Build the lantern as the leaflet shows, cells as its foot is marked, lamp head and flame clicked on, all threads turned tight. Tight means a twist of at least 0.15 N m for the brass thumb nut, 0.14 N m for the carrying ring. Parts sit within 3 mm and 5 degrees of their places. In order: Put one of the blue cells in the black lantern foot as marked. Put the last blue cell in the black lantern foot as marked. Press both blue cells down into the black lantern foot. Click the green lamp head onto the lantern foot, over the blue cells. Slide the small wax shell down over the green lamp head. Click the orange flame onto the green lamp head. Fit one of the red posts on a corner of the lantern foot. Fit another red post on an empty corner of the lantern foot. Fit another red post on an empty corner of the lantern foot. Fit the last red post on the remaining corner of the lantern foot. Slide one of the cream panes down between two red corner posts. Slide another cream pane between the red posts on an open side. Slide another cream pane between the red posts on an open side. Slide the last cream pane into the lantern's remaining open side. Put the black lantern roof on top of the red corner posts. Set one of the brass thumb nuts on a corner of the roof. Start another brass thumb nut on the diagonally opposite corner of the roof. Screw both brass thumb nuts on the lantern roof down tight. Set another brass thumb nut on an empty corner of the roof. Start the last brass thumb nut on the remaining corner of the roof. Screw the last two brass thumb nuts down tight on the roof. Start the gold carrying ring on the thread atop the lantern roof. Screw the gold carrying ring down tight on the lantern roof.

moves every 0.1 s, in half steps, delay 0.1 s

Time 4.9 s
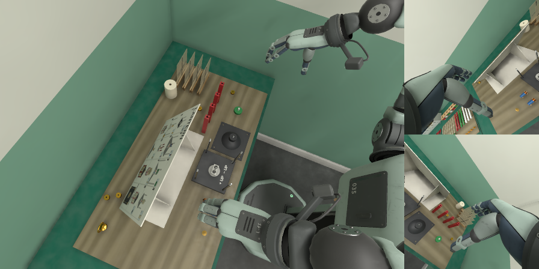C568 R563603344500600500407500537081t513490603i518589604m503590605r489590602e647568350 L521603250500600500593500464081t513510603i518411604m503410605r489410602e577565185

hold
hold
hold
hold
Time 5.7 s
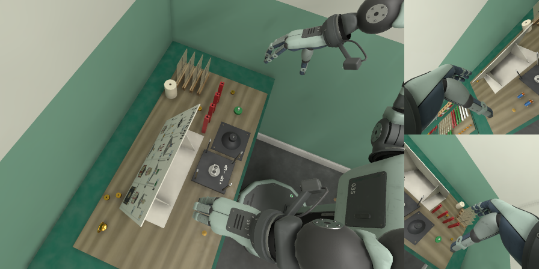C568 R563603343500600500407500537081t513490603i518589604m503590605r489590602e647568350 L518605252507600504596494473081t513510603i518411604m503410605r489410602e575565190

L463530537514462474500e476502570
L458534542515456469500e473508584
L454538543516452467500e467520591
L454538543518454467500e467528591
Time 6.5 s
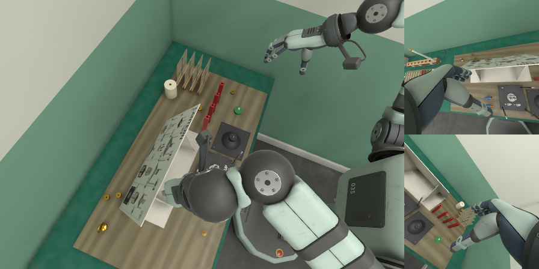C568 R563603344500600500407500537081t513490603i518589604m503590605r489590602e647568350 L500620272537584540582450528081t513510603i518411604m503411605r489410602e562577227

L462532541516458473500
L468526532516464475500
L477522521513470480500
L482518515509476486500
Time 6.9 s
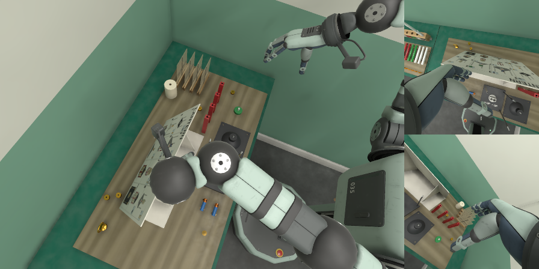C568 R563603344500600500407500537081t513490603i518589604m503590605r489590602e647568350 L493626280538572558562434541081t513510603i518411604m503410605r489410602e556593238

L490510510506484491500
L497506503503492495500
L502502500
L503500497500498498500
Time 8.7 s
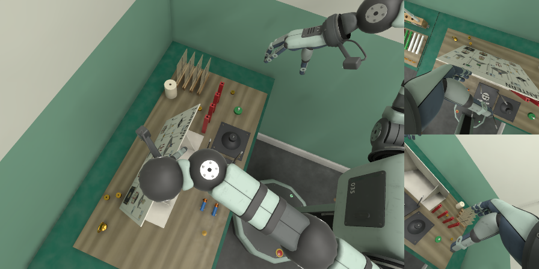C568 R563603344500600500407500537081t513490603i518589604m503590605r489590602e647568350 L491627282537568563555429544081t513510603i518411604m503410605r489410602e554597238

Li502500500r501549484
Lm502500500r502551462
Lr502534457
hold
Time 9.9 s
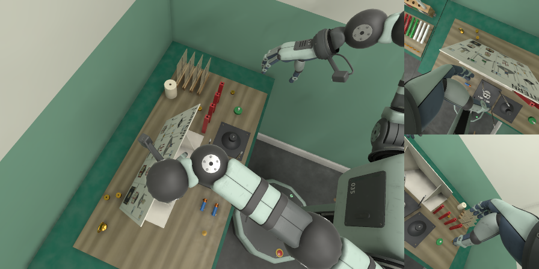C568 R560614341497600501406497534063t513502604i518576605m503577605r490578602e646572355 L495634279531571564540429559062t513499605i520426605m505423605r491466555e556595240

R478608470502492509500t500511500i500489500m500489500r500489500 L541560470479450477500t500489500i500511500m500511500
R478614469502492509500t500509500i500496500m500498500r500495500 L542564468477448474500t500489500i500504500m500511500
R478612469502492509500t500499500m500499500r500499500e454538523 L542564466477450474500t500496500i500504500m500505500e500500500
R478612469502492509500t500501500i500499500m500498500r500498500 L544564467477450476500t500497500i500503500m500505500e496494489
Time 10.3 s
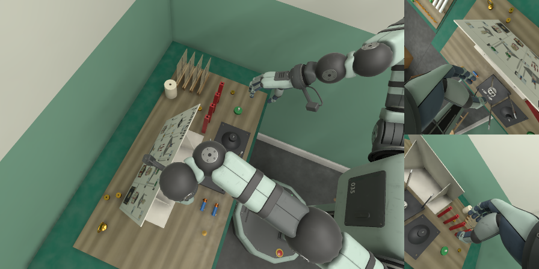C568 R555638335491600502405490529045t513511604i518569605m503570605r490569602e639578360 L502647273521576562502437577039t513487605i520435606m505435605r491466555e557596241

R478612469502492511500t500506500i500495500m500497500 L544562469477448476500t500497500e493496486
R478612470502492511500t502528494i500484497m500492498 L542564468477448476500t500493499i500504499m500504499e490506488
R478612470502492509500t500501500i500499500m500498500 L542564468477448474500t499500500i500501500m500501500e487512487
R478614470502492509500r500499500 L541564470477448474500t500499500i500499500m500499500e483518484
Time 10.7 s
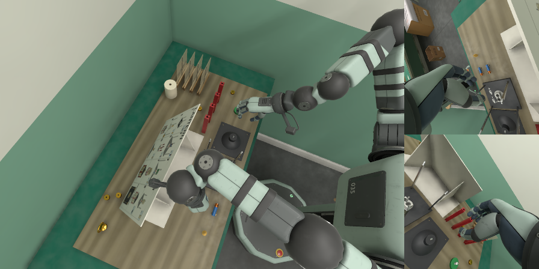C568 R550661330484599503404484523022t514526603i518558604m503564604r490567602e626587362 L510661267513583554462454580032t513483604i520439605m505439605r491466555e555595237

R480610471504492509500i500507501 L541564472479448477500i500499500m500499500e480522481
R481600473502494509500 L539570472477448476500e477534483
R484584478502494509500t500498500 L532578474477448476500e475552492
R488566481 L522596484477448474500
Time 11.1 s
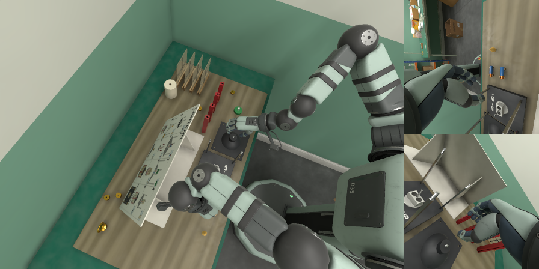C568 R545683324479598504404478518040t513513604i518565605m503566605r490566602e614600362 L517676262510589544428476565033t513484605i520438605m505438605r491466555e550602233

R490550488501496504500 L512606492479450477500
R494530490 L507606497480456479500
R499514496 L504594499483462484500
R501502496500500502500 L504574499490476490500
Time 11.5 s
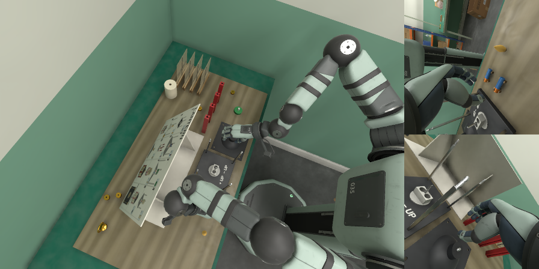C568 R544690323477597504404477516040t513513604i518565605m503566605r490566602e610606362 L518698261511593534408497540033t513484605i520438605m505438605r491466555e548624238

L503556497
L503534497500496500500
L502518498
hold
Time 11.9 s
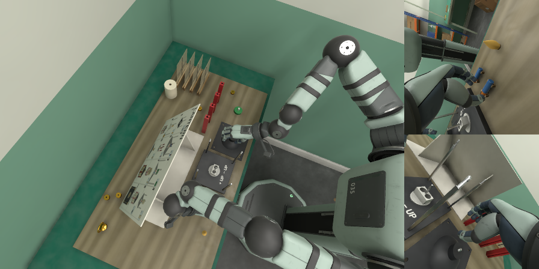C568 R544690323476597504404476517040t513513604i518565605m503566605r490566602e610606362 L518707261512594533406499535033t513484605i520438605m505438605r491466555e548633238

hold
hold
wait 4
R503498497
hold
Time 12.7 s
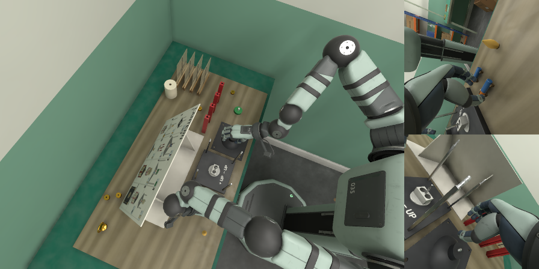C568 R544690323476597504404476517040t513513604i518565605m503566605r490566602e610606362 L518707261511594533406499535033t513484605i520438605m505438605r491466555e548633238

hold
L502508498t500499500
L504520499498500500500t500496500i500503500m500503500
L504526499t500495500i500504500m500504500
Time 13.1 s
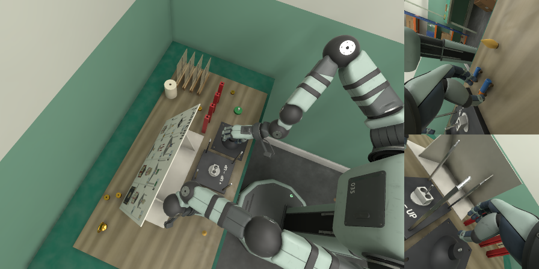C568 R544690323476597504404476517040t513513604i518565605m503566605r490566602e610606362 L518709261512594533406499535032t513483605i520439605m505438605r491466555e548635238

L504526499t500495500m500504500
L503520497t500496500i500504500m500504500
L503516497t500496500i500504500m500504500
Lt500496500i500504500m500504500
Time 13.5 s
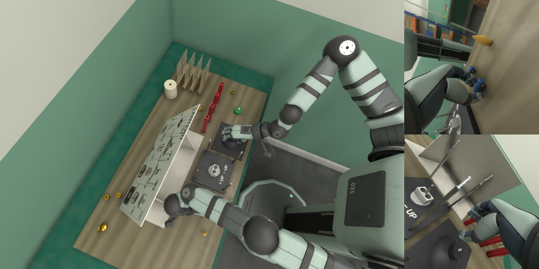C568 R544690323476597504404476517040t513513604i518565605m503566605r490566602e610606362 L518713261512594532406500535021t513477605i520444605m505443605r491466555e549639238

Lt500496500i500504500m500504500
Lt500496500i500504500m500504500
Lt500496500i500505500m500504500
Lt500496500i500505500m500504500
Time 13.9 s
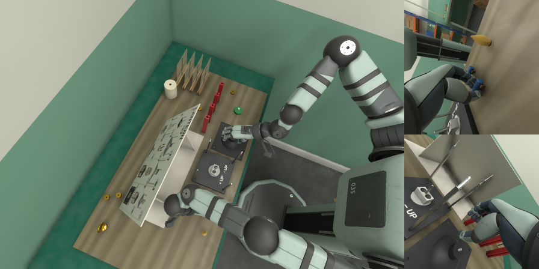C568 R544690322476597504404476517040t513513604i518565605m503566605r490566602e610606362 L518713261512594532406500535014t513473605i520445606m505448605r491466555e549640238

Lt499500500i500506500m500499500
Li500507500m500499500
Li500509499
Li500510499
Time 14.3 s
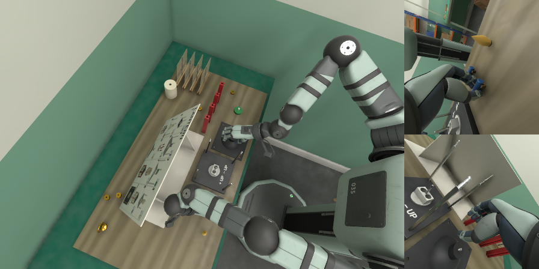C568 R544690322476597504404476517040t513513604i518565605m503566605r490566602e610606362 L518713261512594532406500535013t512473605i520449607m505447605r491466555e549639238

R500498498 Lt500497500i500507499m500501500
Lt501491498i499507497m500503499r500500499
Lt502485495i498510496m500506498r500500497
Lt502483494i498511495m499507497
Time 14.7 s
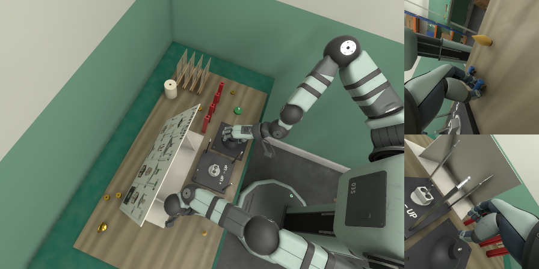C568 R544690323476597504404476517040t513513604i518565605m503566605r490566602e610606362 L518713261512594532406500535009t512472605i520450607m505449605r491466554e549640238

hold
Li498512495m499507497r500500498
Li498512496r500500498
Lt502484494r500500498
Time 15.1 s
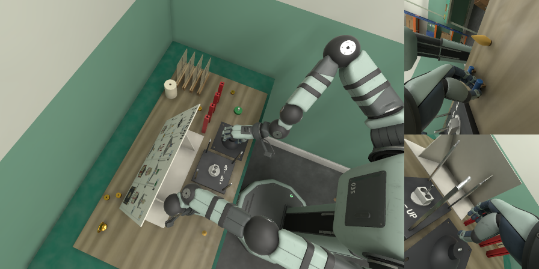C568 R544690323476597504404476517040t513513604i518565605m503566605r490566602e610606362 L518713261512594532406500535008t512471604i521451606m505449605r491466551e549640238

hold
Lr500499498
hold
L501490496
L500476498502502502500r500499498
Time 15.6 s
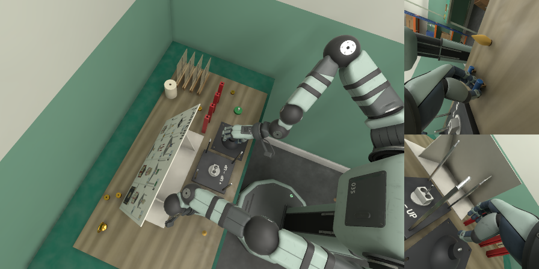C568 R544690323476597504404476517040t513513604i518565605m503566605r490566602e610606362 L518713261512594532406500535008t512471604i521451606m505449605r491465549e549639238

L502462498503506507500
L505458497505514515500t502488496i497508497m500504499
L507466495507524524500r500499499e490440490
L510478494508532530500e482440461
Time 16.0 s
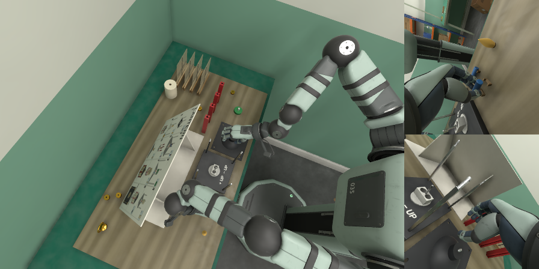C568 R544690322476597504404476517040t513513604i518565605m503566605r490566602e610606362 L518706261507594534409492541008t512471604i521452606m505449605r491464547e547628237

L508484494509536533500e471440428
L503482495510540537500t502486496i498509497m500505498e473432410
L503482497513542542500t503484494i498510496m500506497e486432417
L506482499513542542500t503483494i498511496
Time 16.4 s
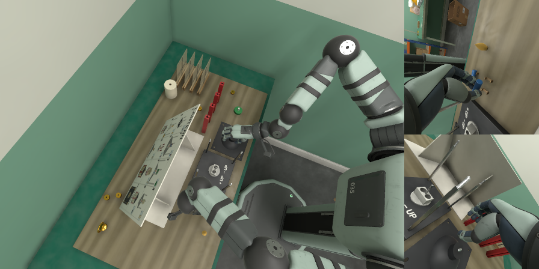C568 R544690322476597504404476516040t513513604i518565605m503566605r490566602e610606362 L518703260493591540429468562008t512471605i520452606m505449605r491464547e542614220

L508484500513542542500t503484494
L507486497511542541500
L505486497511542541500i498510496
L503486497511542541500
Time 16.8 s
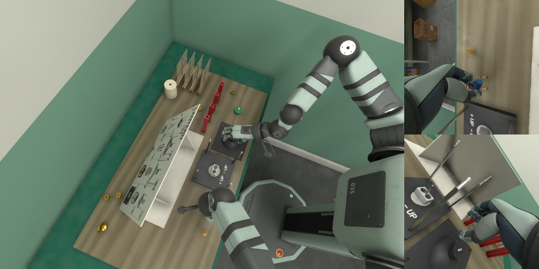C568 R544690322476597504404476517040t513513604i518565605m503566605r490566602e611606362 L518700260481583552464445575008t512471604i520452606m505450604r491464547e543606208

L501486494511542541500
L501486494511542541500t502486495m500505498
L501486496513542542500t502487496i499509497m500504499
L501486496513542542500t502488496
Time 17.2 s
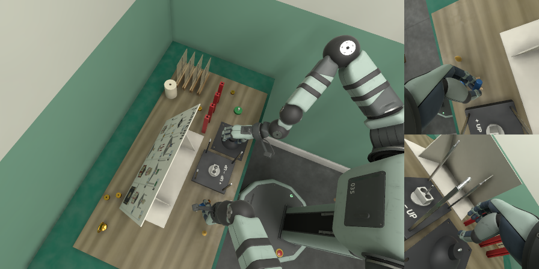C568 R544690322476597504404476517040t513513604i518565605m503566605r490566602e610606362 L518697260475571565506434575008t512471604i520452606m505450605r491464547e544602199

L502486502513542542500
L504484511511542543500
L509484523511542543500
L513486534513542542500
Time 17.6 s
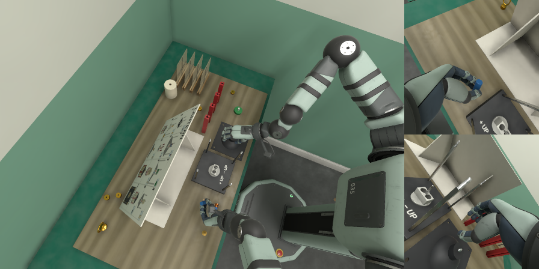C568 R544690322476597504404476516040t513513604i518565605m503566605r490566602e610606362 L518693262478558579548436560008t512472604i521452606m505449605r491464547e545604191

L516486540513542542500
L515486542513542542500t503486496i497509497m500505498
L515484542511542543500t503485495m500506497
L515484542511542543500t503483494i497510496m500507497
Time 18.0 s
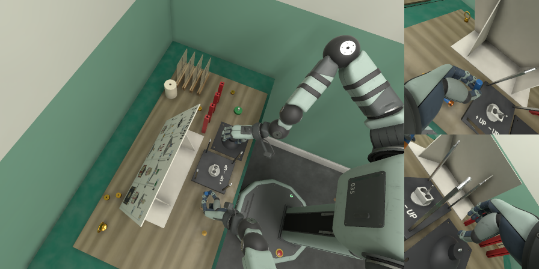C568 R544690322476597504404476517040t513513604i518565605m503566605r490566602e610606362 L522690271489545589580451535008t512472604i521452606m505449605r491464547e544611185

L515484542513542542500e495554487
L513484542513542542500e494554499
L513482542513542544500e492548508
L515482544513544544500
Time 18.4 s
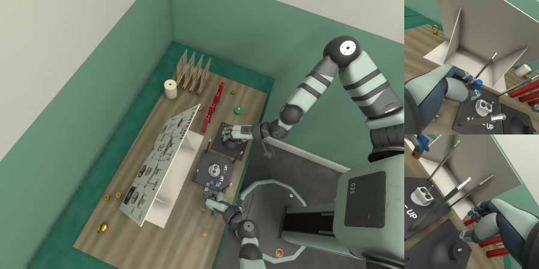C568 R544690322476597504404476516040t513513604i518565605m503566605r490566602e610606362 L525687280504536593597476505008t512471604i520452606m506450605r491464547e543621185

L514482546513544544500
L514482546513542544500t503486495i498509497m499505498
L514484546513542544500t503488496i499508497m499504498
L517488545513542542500t503487496
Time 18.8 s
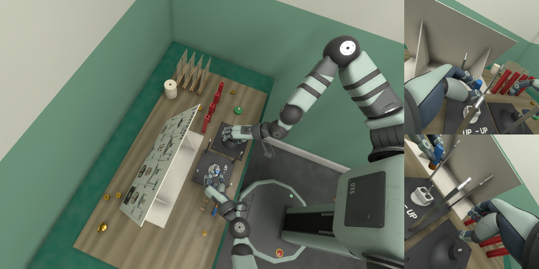C568 R544690322476597504404476517040t513513604i518565605m503566605r490566602e610606362 L528684290523532592596507474008t512471604i520452606m505450605r491464547e541628191

L513516536511534533500
L509554525507524522500
L506572512503512513500
L505564505
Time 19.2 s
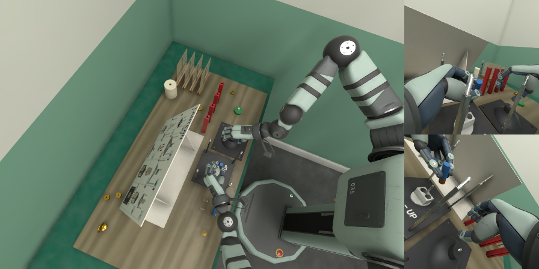C568 R544690322476597504404476517040t513513604i518565605m503566605r490566602e610606362 L531690296536532587584529454008t513472605i521452606m505450604r491464547e541639200

L504544501
L502524498
L500510498
hold
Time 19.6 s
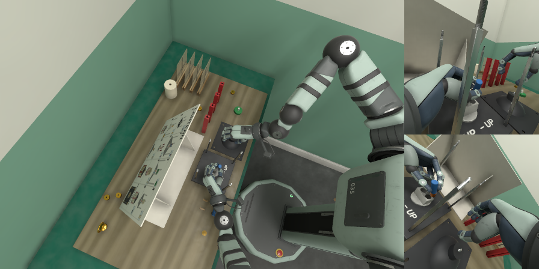C568 R544690322476597504404476516040t513513604i518565605m503566605r490566602e610606362 L531698297536532588584531454008t513472605i521452606m505450604r491464547e542644202

hold
hold
hold
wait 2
L500498500
